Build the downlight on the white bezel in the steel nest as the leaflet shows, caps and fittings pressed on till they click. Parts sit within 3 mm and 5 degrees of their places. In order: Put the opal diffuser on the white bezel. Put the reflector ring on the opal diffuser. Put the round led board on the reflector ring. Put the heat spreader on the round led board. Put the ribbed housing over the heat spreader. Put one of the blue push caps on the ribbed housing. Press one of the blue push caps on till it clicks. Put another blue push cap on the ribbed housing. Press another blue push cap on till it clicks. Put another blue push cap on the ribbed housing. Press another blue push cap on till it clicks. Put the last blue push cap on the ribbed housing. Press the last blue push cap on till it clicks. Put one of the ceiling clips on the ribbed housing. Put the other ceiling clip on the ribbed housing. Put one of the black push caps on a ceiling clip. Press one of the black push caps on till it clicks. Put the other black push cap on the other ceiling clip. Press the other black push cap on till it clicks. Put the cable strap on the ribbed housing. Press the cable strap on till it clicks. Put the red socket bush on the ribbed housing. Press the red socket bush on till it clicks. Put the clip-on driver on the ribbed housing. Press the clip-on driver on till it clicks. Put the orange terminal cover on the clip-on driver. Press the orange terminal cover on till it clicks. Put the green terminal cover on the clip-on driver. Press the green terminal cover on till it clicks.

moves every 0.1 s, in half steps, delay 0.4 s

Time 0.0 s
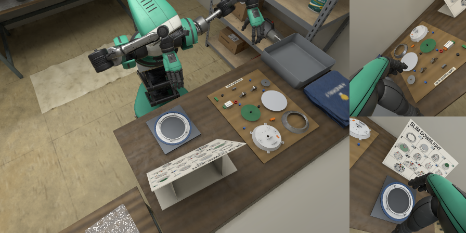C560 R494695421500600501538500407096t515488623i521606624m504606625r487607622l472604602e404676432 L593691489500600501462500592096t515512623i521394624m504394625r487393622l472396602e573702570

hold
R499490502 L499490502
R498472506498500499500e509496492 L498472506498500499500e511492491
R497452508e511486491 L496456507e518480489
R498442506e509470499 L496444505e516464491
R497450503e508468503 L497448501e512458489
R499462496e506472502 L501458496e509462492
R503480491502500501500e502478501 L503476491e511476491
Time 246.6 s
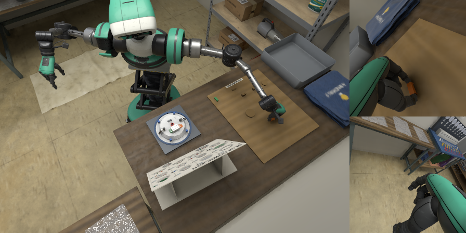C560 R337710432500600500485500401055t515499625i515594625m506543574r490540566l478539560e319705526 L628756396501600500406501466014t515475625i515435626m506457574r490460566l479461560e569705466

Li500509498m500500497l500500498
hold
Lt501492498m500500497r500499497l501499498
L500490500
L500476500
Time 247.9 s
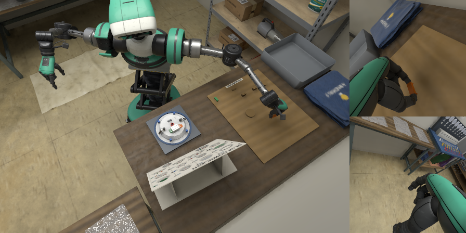C560 R337710432500600500485500401055t515499625i515594625m506543574r490540566l478539560e319705526 L623743395501600500406501467014t515474624i515436626m506456565r490458557l479459552e569705468

L384496488501536503500
L381498489501536503500
L381498489501534503500e501496503
L382496487501534503500
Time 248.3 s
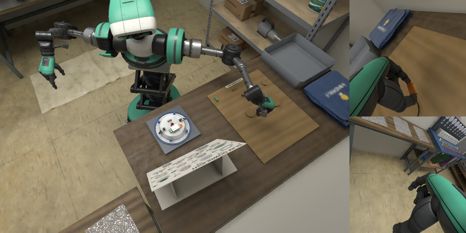C560 R337710432500600500485500401055t515499625i515594625m506543574r490540566l478539560e319705526 L601738393502600500401502485014t515474624i515436626m506456565r490458557l479459552e570710473

L382496487501534503500
L384496488501536503500
L383498490501536503500
L383498490501534503500
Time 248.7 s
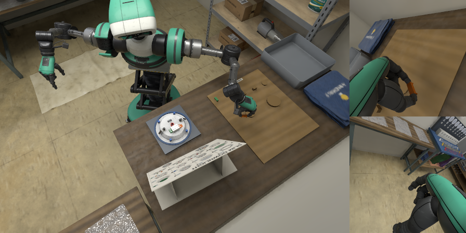C560 R337710432500600500485500401055t515499625i515594625m506543574r490540566l478539560e319705526 L578737390502600500400502510014t515474624i515436626m506456565r490458557l479459552e570710473

L384498488501534503500
L384496488501534503500
L384496488501534503500
L384496488501534503500e483454450
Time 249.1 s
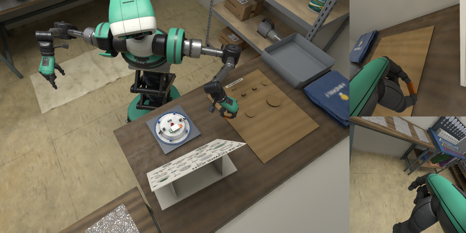C560 R337710432500600500485500401055t515499625i515594625m506543574r490540566l478539560e319705526 L554736388502600501406501534014t515474624i515436626m506456565r490458557l479459552e569706469

L384498488501536503500
L381500489501536503500
L388500489501534503500
L400508491501534503500
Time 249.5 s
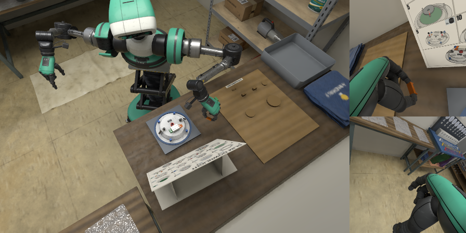C560 R337710432500600500485500401055t515499625i515594625m506543574r490540566l478539560e319705526 L530735385501600501416501555014t515474624i515436626m506456565r490458557l479459552e566696460

L422518492501532503500
L449528495501526503500
L472528497499516502500
L487520500
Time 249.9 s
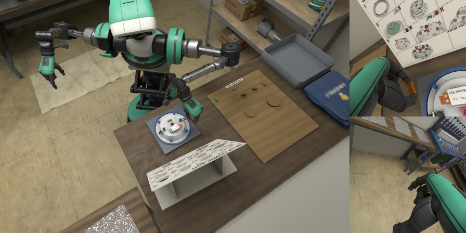C560 R337710432500600500485500401055t515499625i515594625m506543574r490540566l478539560e319705526 L507735382501600501432500573014t515474624i515436626m506456565r490458557l479459552e559686449

L496510501
hold
hold
hold
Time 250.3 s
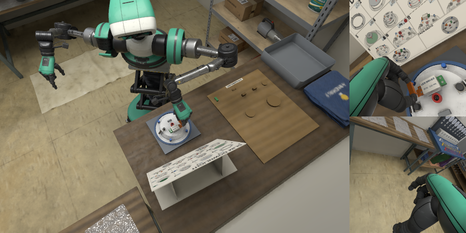C560 R337710432500600500485500401055t515499625i515594625m506543574r490540566l478539560e319705526 L498740381501600501444500583014t515474624i515436626m506456565r490458557l479459552e557685446

L502500501502500501500
L500504500503500499500
L500508500503500497500
L500510500504500495500
L501508498
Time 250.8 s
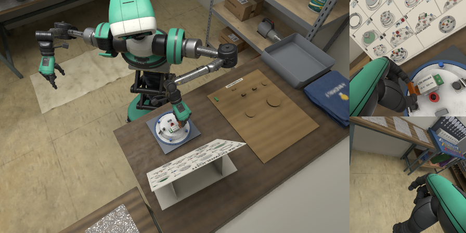C560 R337710432500600500485500401055t515499625i515594625m506543574r490540566l478539560e319705526 L497741381501600501444500583014t515474624i515436626m506456565r490458557l479459552e557685446

L497508497503500499500
L496506499
L496506499
L498504499
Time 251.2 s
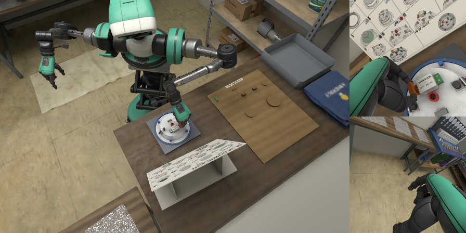C560 R337710432500600500485500401055t515499625i515594625m506543574r490540566l478539560e319705526 L498742381503600503444499583014t515474624i515436626m506456565r490458557l479459552e556685444

L498504499
L500504500
L500504500
L500504500
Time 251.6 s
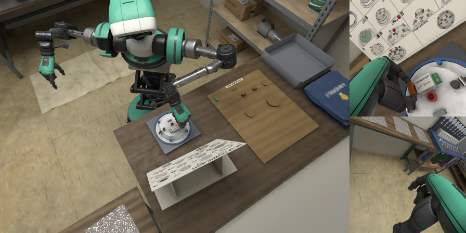C560 R337710432500600500485500401055t515499625i515594625m506543574r490540566l478539560e319705526 L497744381503600504444498583014t515474624i515436626m506456565r490458557l479459552e555684443

L500504500
L500504500
Le504510499
hold
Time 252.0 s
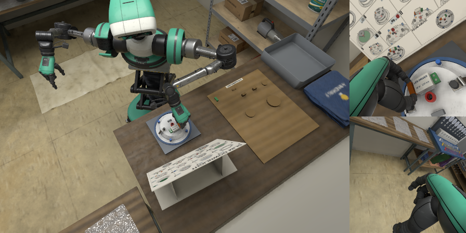C560 R337710432500600500485500401055t515499625i515594625m506543574r490540566l478539560e319705526 L497745381503600504444498583014t515474624i515436626m506456565r490458557l479459552e555684443

hold
hold
hold
hold
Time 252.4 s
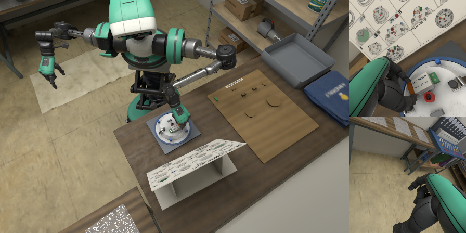C560 R337710432500600500485500401055t515499625i515594625m506543574r490540566l478539560e319704526 L497745381503600504444498583014t515474624i515436626m506456565r490458557l479459552e555686443

Lt500496499i501504499
Lt501500500i500501500
Lt500501500i500499500
Lt500502500i500498500
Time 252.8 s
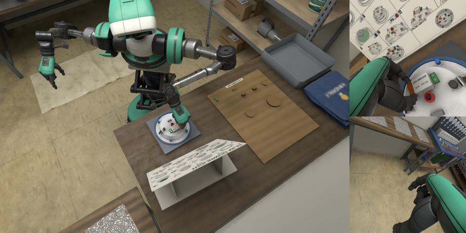C560 R337710432500600500485500401055t515499625i515594625m506543574r490540566l478539560e319704526 L497746381503600504444498583014t515474624i515436626m506456565r490458557l479459552e555686443

Lt500502500i500498500
Lt500503500i500497500
Lt500505500i500493500m500501503r500500502l500501502
Lt500503500m500502504r500500504l500501504
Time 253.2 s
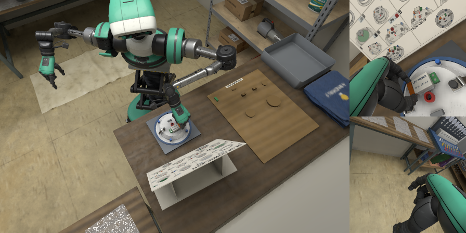C560 R337710432500600500485500401055t515499625i515594625m506543574r490540566l478539560e319704526 L497746381503600504444498583016t515476624i515434626m506456565r490458557l479459552e555686443

Lm500501507r500501503l500501503
Lm500500506r500503504
L500494500m500499505r500502504l500500502
L500486500
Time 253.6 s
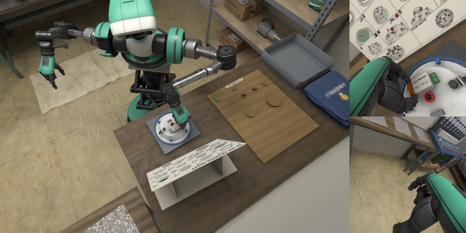C560 R337710432500600500485500401055t515499625i515594625m506543574r490540566l478539560e319704526 L497746381503600504444498583022t515479624i515429626m506456566r490458558l479459553e555686443

L499480502497500501500
L501480503492500504500m500500501r500499501l500500502
L497484509492500506500r500499501
L488490521r500499501
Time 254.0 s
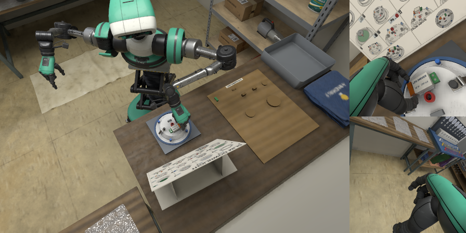C560 R337710432500600500485500401055t515499625i515594625m506543574r490540566l478539560e319704526 L497745381503600504444498583024t515480624i515426626m506457573r490461564l478460556e555685443

L481498530r500500501
L480502529l501501501
L486504523
L494506511
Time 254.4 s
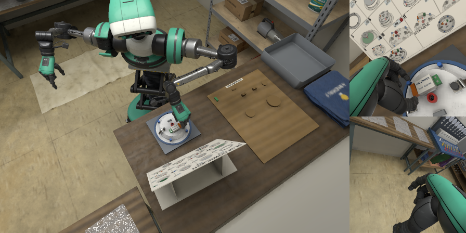C560 R337710432500600500485500401055t515499625i515594625m506543574r490540566l478539560e319704526 L496741382500600500444500583024t515480624i515426626m506457574r490460565l478460558e557686445

L499510504
L500516500
L500518500
L499524502
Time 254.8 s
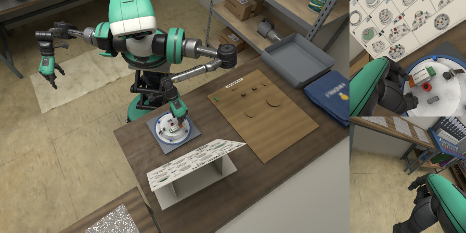C560 R337710432500600500485500401055t515499625i515594625m506543574r490540566l478539560e319704526 L493742387500600500444500583024t515480624i515426626m506457574r490460566l479461559e556685445

L501526503
hold
hold
L502514501
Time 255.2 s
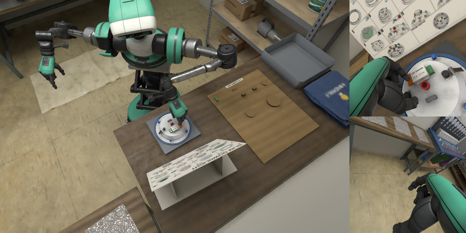C560 R337710432500600500485500401055t515499625i515594625m506543574r490540566l478539560e319704526 L493743387501600498444502583024t515480624i515427625m506457574r490460566l479461559e556685444

L501504503
L502488501
L502470501i500501500
L500456500
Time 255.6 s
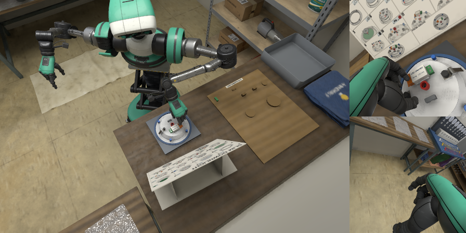C560 R336710432500600500485500401055t515499625i515594625m506543574r490540566l478539560e319704526 L493743387501600497444503583024t515480624i515427625m506457574r490460566l479461559e556685444

L499456502
L500468500
L500482500
L500492500
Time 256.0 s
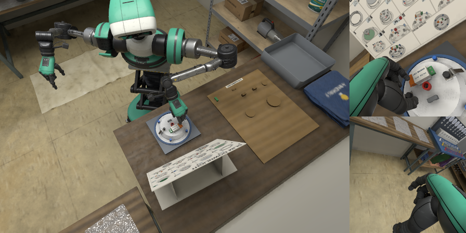C560 R337710432500600500485500401055t515499625i515594625m506543574r490540566l478539560e319705526 L493738387500600500444500583024t515480624i515427626m506457574r490460566l479461559e556684445

hold
hold
hold
B500497502
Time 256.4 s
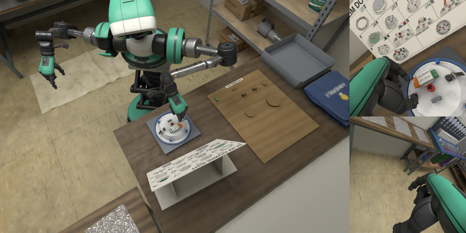C560 R337710432500600500485500401055t515499625i515594625m506543574r490540566l478539560e319704526 L493734387500600500444500583024t515480624i515427626m506457574r490460566l479461559e556682446

B500487510
B500472520
B500460528
B500453532
B500453533
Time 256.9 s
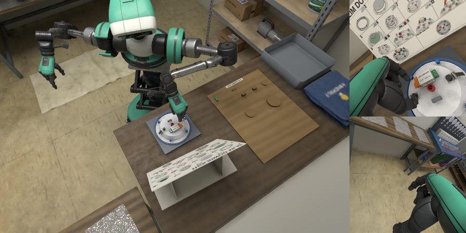C560 R337709431500600500486500401055t515499625i515594625m506543574r490540566l478539560e317704525 L493734388500600500443500582024t515480624i515427626m506457574r490460566l479461559e555682447

B500458530
B500469523
B500483513
hold
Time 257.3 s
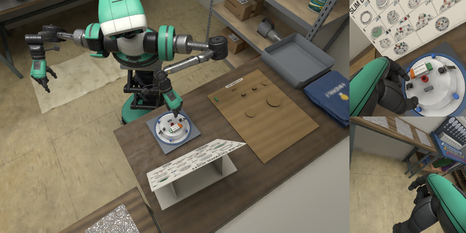C560 R325710425501600500494500400055t515499625i515594625m506543574r490540566l478539560e299704517 L485734395500600500437500577024t515480624i515427626m506457574r490460566l479461559e543682459

hold
hold
hold
hold
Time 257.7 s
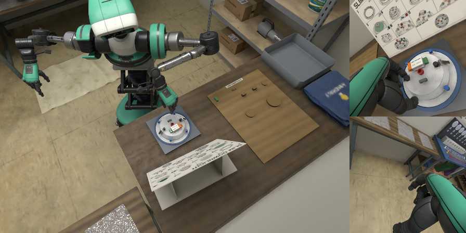C560 R321710421501600500499500400055t515499625i515594625m506543574r490540566l478539560e291704512 L482734398501600500433500574024t515480624i515427626m506457574r490460566l479461559e537682465

hold
hold
L514500507500502500500i500499500
L528500516
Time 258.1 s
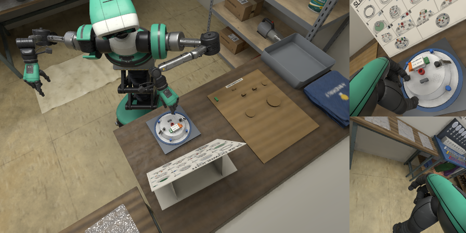C560 R321710421500600500499500400055t515499625i515594625m506543574r490540566l478539560e291704512 L482734398500600500433500574024t515480624i515427626m506457574r490460566l479461559e537682465

L549502525500504500500
L565502533500506500500
L583502543500506500500
L595502549500506500500
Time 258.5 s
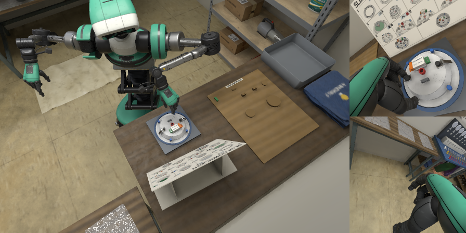C560 R321710421500600500499500400055t515499625i515594625m506543574r490540566l478539560e291704512 L485734399500600500434500575024t515480624i515426626m506457574r490460566l479461559e539684468

L601504551500506500500
L603504552501508498500e494616610
L603504552501508498500
L605504553501506498500
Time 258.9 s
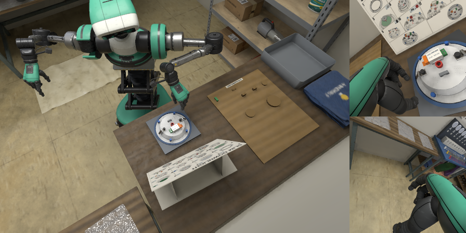C560 R321710421500600500499500400055t515499625i515594625m506543574r490540566l478539560e291704512 L501734408500600500437500578024t515480624i515426626m506457574r490460566l479461559e546701486

L605502551501504498500
L605504551501506498500
L603510550501506498500e460548562
L600522549501506498500e462538557
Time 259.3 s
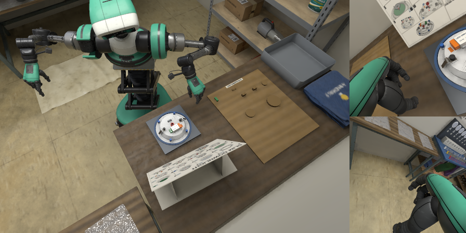C560 R321710421500600500499500400055t515499625i515594625m506543574r490540566l478539560e291704512 L523735418500600500441500581024t515480624i515426626m506457574r490460566l479461559e543724507

L581540540501506498500e462532548
L558556528501506498500e462530542
L531556515
L511550506500504500500
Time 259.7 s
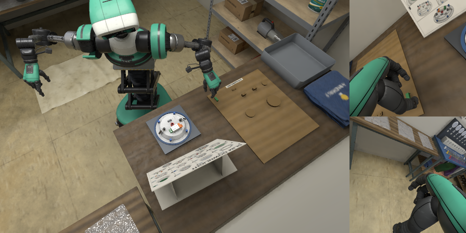C560 R321710421500600500499500400055t515499625i515594625m506543574r490540566l478539560e291704512 L544737429501600500444500583024t515480624i515426626m506457574r490460566l479461559e534735520

L502532501
L500516500
L500506500
hold
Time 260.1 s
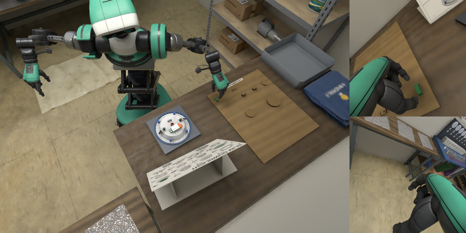C560 R321710421500600500499500400055t515499625i515594625m506543574r490540566l478539560e291704512 L552748433501600501447500585024t515480624i515426626m506457574r490460566l479461559e528740527

hold
hold
hold
L501506496
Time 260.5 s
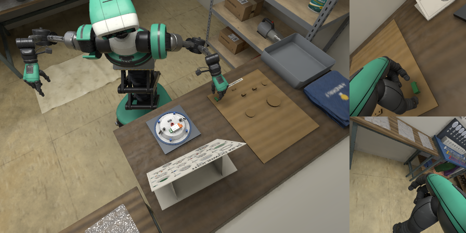C560 R321710421500600500499500400055t515499625i515594625m506543574r490540566l478539560e291704512 L552751433501600501448500585024t515480624i515426626m506457574r490460566l479461559e527741528

L503514492
L504520493
L504520495
L501518498
L500514500
hold
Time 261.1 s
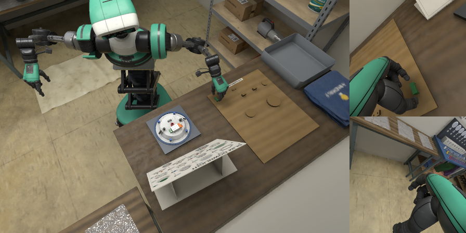C560 R321710421500600500499500400055t515499625i515594625m506543574r490540566l478539560e291704512 L553753432501600501448500585024t515480624i515426626m506457574r490460566l479461559e527741528

L500502500
hold
Lt500495500i500505500
hold
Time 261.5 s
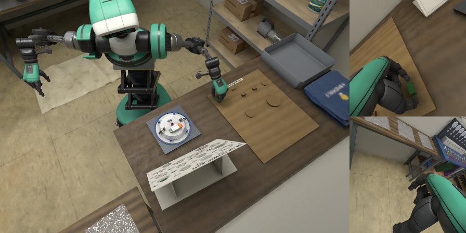C560 R321710421500600500499500400055t515499625i515594625m506543574r490540566l478539560e291704512 L553756432501600501448500585024t515480624i515426626m506457574r490460566l479461559e526742529

Lt500495500i500506500
Lt500496500i500506500
Lt500496500i500506500
Lt500496500i500506500
Lt500498499i500503499
